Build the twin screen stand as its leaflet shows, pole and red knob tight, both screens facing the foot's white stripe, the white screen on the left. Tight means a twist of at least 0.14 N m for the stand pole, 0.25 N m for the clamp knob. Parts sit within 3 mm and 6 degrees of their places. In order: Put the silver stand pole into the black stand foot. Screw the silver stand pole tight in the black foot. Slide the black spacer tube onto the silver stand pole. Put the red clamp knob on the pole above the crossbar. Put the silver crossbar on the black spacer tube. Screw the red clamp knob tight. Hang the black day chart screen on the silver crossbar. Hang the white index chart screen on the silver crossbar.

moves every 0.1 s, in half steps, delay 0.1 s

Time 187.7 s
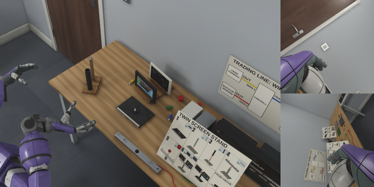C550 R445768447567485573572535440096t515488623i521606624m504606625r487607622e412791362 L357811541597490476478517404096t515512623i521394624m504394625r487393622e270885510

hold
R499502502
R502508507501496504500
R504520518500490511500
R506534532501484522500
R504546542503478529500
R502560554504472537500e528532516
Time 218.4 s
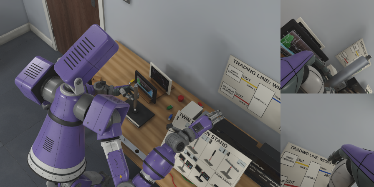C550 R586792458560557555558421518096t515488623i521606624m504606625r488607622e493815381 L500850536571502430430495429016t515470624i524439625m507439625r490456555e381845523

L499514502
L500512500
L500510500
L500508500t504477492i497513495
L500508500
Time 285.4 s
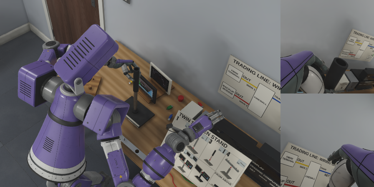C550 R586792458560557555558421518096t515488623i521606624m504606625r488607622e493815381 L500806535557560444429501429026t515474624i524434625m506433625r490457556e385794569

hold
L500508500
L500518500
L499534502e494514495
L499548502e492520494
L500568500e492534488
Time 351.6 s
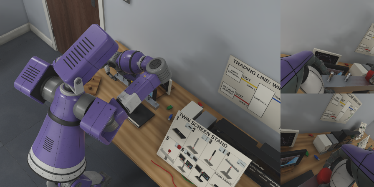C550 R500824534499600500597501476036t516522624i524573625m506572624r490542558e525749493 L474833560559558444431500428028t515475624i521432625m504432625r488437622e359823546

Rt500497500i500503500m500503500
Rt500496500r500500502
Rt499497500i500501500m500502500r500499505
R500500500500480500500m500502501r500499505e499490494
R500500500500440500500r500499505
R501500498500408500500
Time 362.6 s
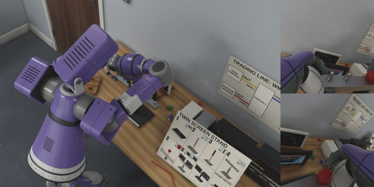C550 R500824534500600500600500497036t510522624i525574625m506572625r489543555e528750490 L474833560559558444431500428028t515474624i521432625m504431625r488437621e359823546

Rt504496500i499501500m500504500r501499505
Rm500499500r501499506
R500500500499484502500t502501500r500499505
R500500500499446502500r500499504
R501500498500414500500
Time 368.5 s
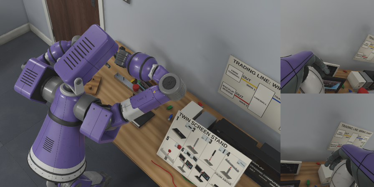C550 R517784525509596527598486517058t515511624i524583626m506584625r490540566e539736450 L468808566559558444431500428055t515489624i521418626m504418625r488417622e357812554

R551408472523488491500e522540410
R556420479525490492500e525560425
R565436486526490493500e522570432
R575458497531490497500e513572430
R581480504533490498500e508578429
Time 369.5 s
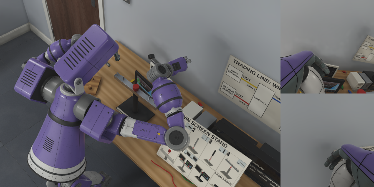C550 R554767520511569571592465519058t515511624i524583626m506584625r490540566e540769409 L468807566559558444431500428055t515489624i521418626m504418625r488417622e358812555

R556540481522500495500 L500500500
R541530487515500497500
R526520493510500498500
R513510497
hold
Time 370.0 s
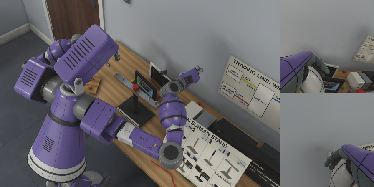C550 R566774517513558580590459514058t515511624i524583626m506584625r490540566e536774401 L468807566559558444431500428055t515489624i521418626m504418625r488417622e358812555

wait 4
R498502499
hold
hold
hold
B500501498
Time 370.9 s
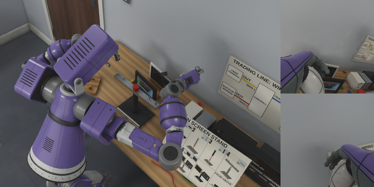C550 R566774517514558581590459514058t515511624i524583626m506584625r490540566e536774401 L468807566559558443431500428055t515489624i521418626m504418625r488417622e358812555

B500505493
L500500500 B501510484
B502515476
B503520467
B504524460
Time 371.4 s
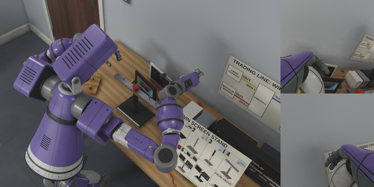C550 R565774511519558580591459508058t515511624i524583626m506584625r490540566e528774397 L471807566555558440426500432055t515489624i521418626m504418625r488417622e360812562

B504528453
B505532448
B506535442
B506537439
B506538436
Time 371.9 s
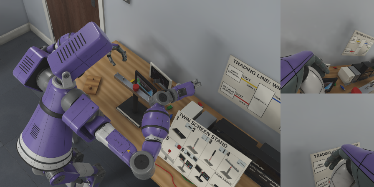C550 R561774494533558575591459491058t515511624i524583626m506584625r490540566e502774390 L478807566543558430415500447055t515489624i521418626m504418625r488417622e369812583

B506539436
B507540434
B507538436
B506537439
B506535442
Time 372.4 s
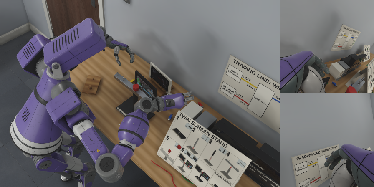C550 R552774476549558565586459471058t515511624i524583626m506584625r490540566e471774387 L487807565526558423405500468055t515489624i521418626m504418625r488417622e384812606

B505533446
B504529452
B503525458
B503520466
B502515475
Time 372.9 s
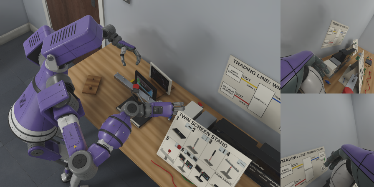C550 R542774464559558556581459457058t515511624i524583626m506584625r490540566e448774390 L493807562513558419401500484055t515489624i521418626m504418625r488417622e399812620

B502510483
B501505491
hold
hold
R500500498
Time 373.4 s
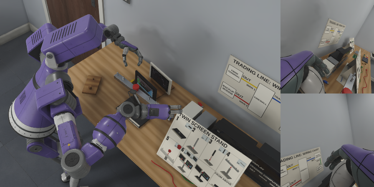C550 R541774462561558554579459454058t515511624i524583626m506584625r490540566e444774391 L495807561511558419401500487055t515489624i521418626m504418625r488417622e402812622

hold
hold
L502502500502498502500t500503500i500496500m500496500r500497500
L506506502506496502500t500505500i500495500m500495500r500495500
L510510502512494504500
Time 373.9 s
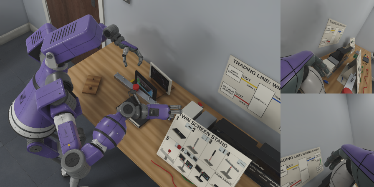C550 R541774462561558554579459454058t515511624i524583626m506584625r490540566e444774391 L495807562511559420401499486061t515491624i521415626m504415625r488415622e403812622

L514518504516492508500
L520524504522488510500m500499500
L526528506526484512500
L528530506530482512500
L530532508532482514500
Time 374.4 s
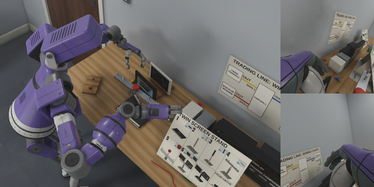C550 R541774462561558554579459454058t515511624i524583626m506584625r490540566e444774391 L501814563513574434403495474065t515494624i521413626m504413625r488412622e410810621

L530532508532482514500
L530532506532482514500
L530534506532482514500
L530534506532482514500
L530534506532482514500
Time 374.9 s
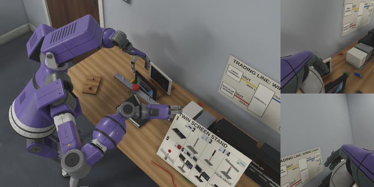C550 R541774462561558554579459454058t515511624i524583626m506584625r490540566e444774391 L509823566512591460410493458065t515494624i521413626m504413625r488412622e424808616

L530534506532482514500
L530534506532482514500
L530534504532484512500
L528534504530484512500
L526536504526486512500
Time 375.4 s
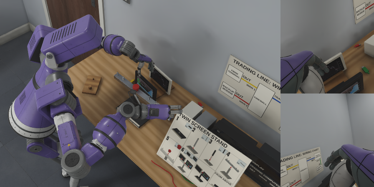C550 R541774462561558554579459454058t515511624i524583626m506584625r490540566e444774391 L516832569505599488418497443065t515494624i521413626m504413625r488412622e437807606

L520532504520490508500
L514528502516492506500
L508520502510494504500
L504514500
hold
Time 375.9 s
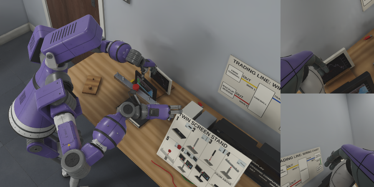C550 R541774462561558554579459454058t515511624i524583626m506584625r490540566e444774391 L519839570500600500422500437065t515494624i521413626m504413625r488412622e442807601

hold
hold
Le500490506
Le504468518
Le508446526
Le510434526
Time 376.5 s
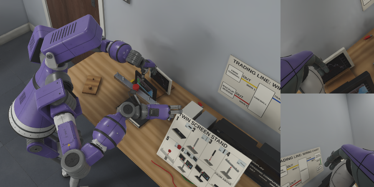C550 R541774462561558554579459454058t515511624i524583626m506584625r490540566e444774391 L519839570500600500422500437065t515494624i521413626m504413625r488412622e443802604

L500498500500500500500e510428522
Le510428518
Le512428512
Le512428506
Le512424502
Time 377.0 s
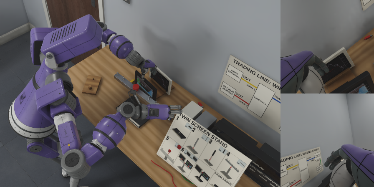C550 R541774462561558554579459454058t515511624i524583626m506584625r490540566e444774391 L519839570500600500422500437065t515494624i521413626m504413625r488412622e446783607

Le512426496
Le512428490
Le512424482
Le510438482
hold
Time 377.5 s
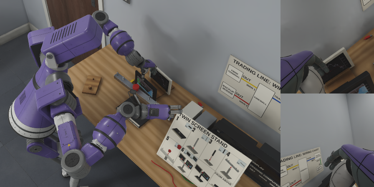C550 R541774462561558554579459454058t515511624i524583626m506584625r490540566e444774391 L519839570500600500422500437065t515494624i521413626m504413625r488412622e449765605

hold
hold
hold
L500502500
L500510500
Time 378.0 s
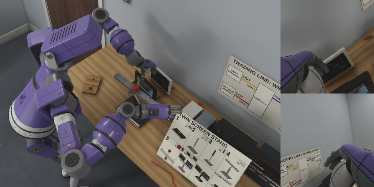C550 R541774462561558554579459454058t515511624i524583626m506584625r490540566e444774391 L519839570500600500422500437065t515494624i521413626m504413625r488412622e449764604

L500522500t500497500i500502500m500503500r500503500
L500540500t500496500i500501500m500501500r500504500e506516494
L500552500t501485500i500507500m500504500
L500558500t500498500i500503500r500502500
L500562500t500491499i500505499m500504499
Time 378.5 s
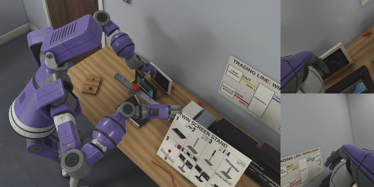C550 R541774462561558554579459454058t515511624i524583626m506584625r490540566e444774391 L519849570500600500422500437052t515484624i521418626m504416625r488416622e450770603

L500560502t500505500i500499500m500501500
L500558500t500499500i500502500m500502500r500503500e508530490
L500544500t500495500i500507500m500507500r500508500
L500526498t500490500i500512500m500512500r500512500
L500510500t500495500i500507500m500511500r500511500
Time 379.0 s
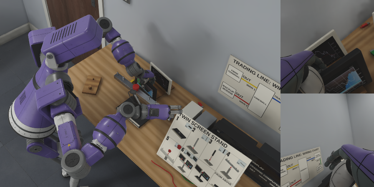C550 R541774462561558554579459454058t515511624i524583626m506584625r490540566e444774391 L519861570500600500422500437040t515480624i521426625m504424625r488424622e452777601

Lt500494499i500503499m500501500r500505500
Lt502480495i499509498m500501499
Lt503468490i499515496m500504498r500504499
Lt503468490i499517496m500507498
Lt503468489i500520495m500510497
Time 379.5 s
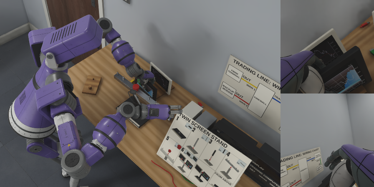C550 R541774462561558554579459454058t515511624i524583626m506584625r490540566e444774391 L519862570500600500422500437035t515477624i521427625m504427625r488427622e452777601

Lr501506499
Lt503469490
Lt503471491i499518496m501508498
L500492500t502472491i499517496r500505499
L500482500t502474492i499516496m500507498
L500462500t502475493i500515497
L500446500t502476494i500514497m500506499
L500444500t501477494r500504499
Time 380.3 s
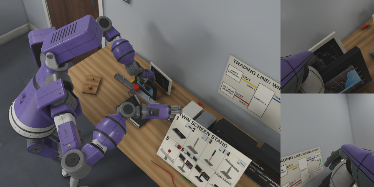C550 R541774462561558554579459454058t515511624i524583626m506584625r490540566e444774391 L519856570500600500422500437035t516478624i521427625m504427625r488427622e451774602

L502452500i499513497e496468504
L500472500t500478494m500505498
Lt500479494i500512497
hold
hold
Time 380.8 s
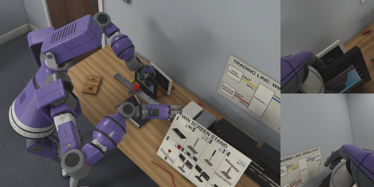C550 R541774462561558554579459454058t515511624i524583626m506584625r490540566e444774391 L519850570500600500422500437036t516478624i521427625m504427625r487427622e451770603

L500488500t500476493i499514497
L500476500t500475493m500506499
L500456500
L500438498
L500416498500498500500e490452504
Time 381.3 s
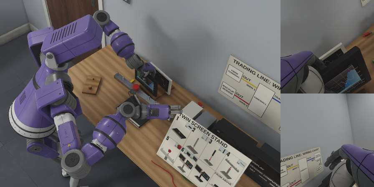C550 R541774462561558554579459454058t515511624i524583626m506584625r490540566e444774391 L519842570500600500422500437035t516478624i520427625m504427625r487427622e449766604

L500400498e488442502
L500392498500498502500t500477493e486438500
L500388498500498502500e482442502
L500386498e486448498
L500386498500498500500e484446494
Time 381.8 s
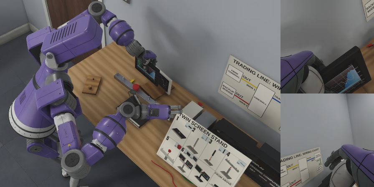C550 R541774462561558554579459454058t515511624i524583626m506584625r490540566e444774391 L519815569500600500423500436035t515478624i520427625m504427625r487427622e445751604

L500388496e486448490
L500388494500498502500e486448486
L500398486t499478494i500513497m501505498e492458482
L500408472500498500500e498460474
L500432452500498500500e508464462
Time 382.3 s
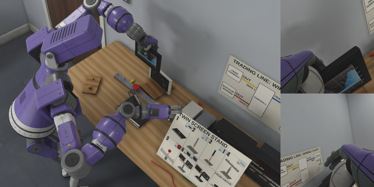C550 R541774462561558554579459454058t515511624i524583626m506584625r490540566e444774391 L519789566499600500424499435036t515478624i521427625m504427625r487427622e443739601

L500450432500498500500e518468450
L501472412t500476493i500514497m500506498e528478440
L501486398500498500500e534486430
L501496392e536490422
L501498388498498500500e535492416
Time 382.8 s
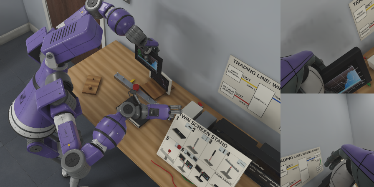C550 R541775462561558554579459454058t515511624i524583626m506584625r490540566e444774391 L519782544499600500426499433035t515478624i521427625m504427625r487427622e450734584

L501496386498498500500e531494410
L499500390e535510410
L499506394500498500500e535526416
L501514402e527524418
L501534420500498500500e520524430
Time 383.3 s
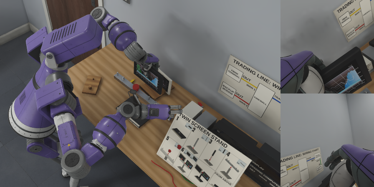C550 R541774462561558554579459454058t515511624i524583626m506584625r490540566e444774391 L518783516499600499427499432035t515478624i521427625m504427625r487427622e457737562

L500548438500498500500e516528448
L498572462e522546474
L500588480498498500500e524560494
L504592494e526570506
L506586502e522570506
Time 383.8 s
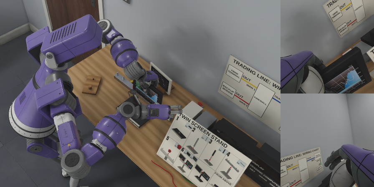C550 R541775462561558554579459454058t515511624i524583626m506584625r490540566e444774391 L518802507499600499428498431035t515478624i521427625m504427625r487427622e463750555

L508566506500498500500
L508550508
L508532508e506532506
L508512508e504528510
L504504506
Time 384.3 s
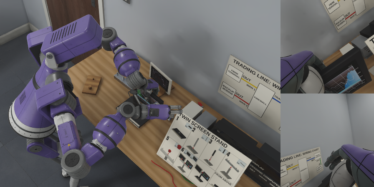C550 R541774462561558554579459454058t515511624i524583626m506584625r490540566e444774391 L521814508499600499429498430035t515478624i521427625m504427625r487427622e465760557

hold
hold
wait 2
L502498502
L504500502500498500500
L506502504
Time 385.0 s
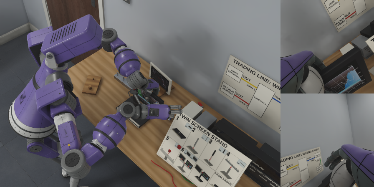C550 R541774462561558554579459454058t515511624i524583626m506584625r490540566e444774391 L521814509499600499429498430035t515478624i521427625m504427625r487427622e465761557

L506504506500498500500
L506506506500498500500
L504510504
L502510500
L500510500
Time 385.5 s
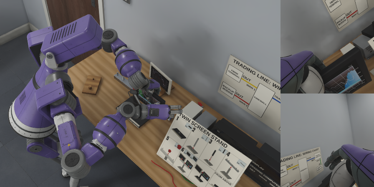C550 R541774462561558554579459454058t515511624i524583626m506584625r490540566e444774391 L522817510499600499430498429035t515478624i521427625m504427625r487427622e466763557

L500508500
L498506500
hold
hold
hold
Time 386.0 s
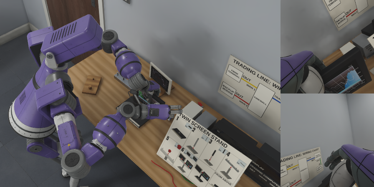C550 R541774462561558554579459454058t515511624i524583626m506584625r490540566e444774391 L522818510499600499430499429035t515478624i521427625m504427625r487427622e466764557

L500502500
L500508500
L500516500t501476493m500506499e504524498
L500520500e504532500
L500520500e502524500
L500512500
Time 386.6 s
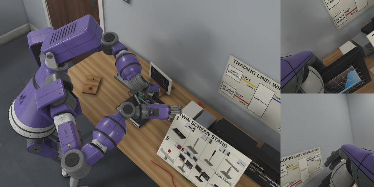C550 R541774462561558554579459454058t515511624i524583626m506584625r490540566e444774391 L522822510499600499430499429035t515478624i521427625m504427625r487427622e466769557

L500504500
hold
hold
L500498500t501477494i500513497
L500500500t501483496i500510498m500504499r501503499
Lt500494499i500503500m500501500r500501500
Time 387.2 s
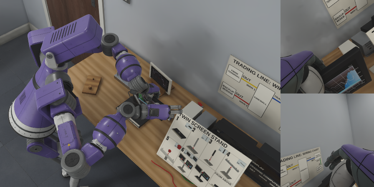C550 R541774462561558554579459454058t515511624i524583626m506584625r490540566e444774391 L522824510499600499430499429036t515478624i521427625m504427625r487427622e466769557

Lt500501500i500499500m500499500r500499500
Lt500501500i500499500r500498500
Lt500501500i500498500m500498500r500498500
Lt500502500i500498500m500497500r500497500
Lt500506500i500495500m500495500r500495500
Li500496500m500497500r500496500
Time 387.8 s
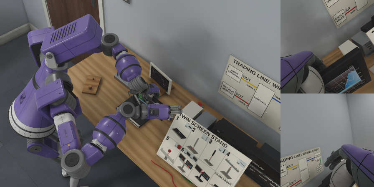C550 R541774462561558554579459454058t515511624i524583626m506584625r490540566e444774391 L522824510499600499430499429042t515481624i521424626m504423625r487424622e466769557

Lt500503500i500498500
hold
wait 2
L500494500t500505500i500495500m500495500r500495500
L500486500t500508500i500491500m500491500r500492500
L500474500
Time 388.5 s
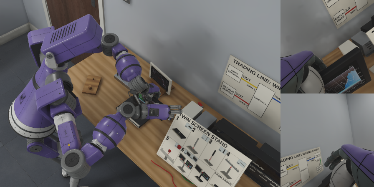C550 R541774462561558554579459454058t515511624i524583626m506584625r490540566e444774391 L522823510499600499430498429054t515488625i521419626m504419625r487418622e466768557

L500464500i500496500r500496500
L500450500t500502500
L500440502
L502438510
L504448522e494464516
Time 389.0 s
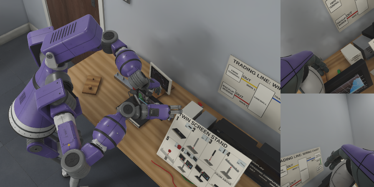C550 R541774462561558554579459454058t515511624i524583626m506584625r490540566e444774391 L522811510499600499430499429066t515494624i521413626m504412625r487412622e465762558

L510462540e494474530
L516476558502502500500e494484542
L520494578502504500500
L521506592500504500500
L523518600500504500500
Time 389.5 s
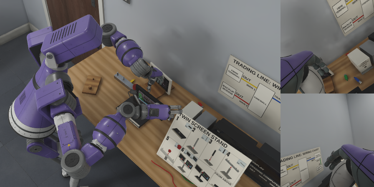C550 R541774462561558554579459454058t515511624i524583626m506584625r490540566e444774391 L526804524499600500429499430066t515494624i521413626m504412625r487412622e464759570

L523526604500504500500
L523532600500504500500e480514568
L523536598500504500500
L523540600500504500500
L521544594500504498500
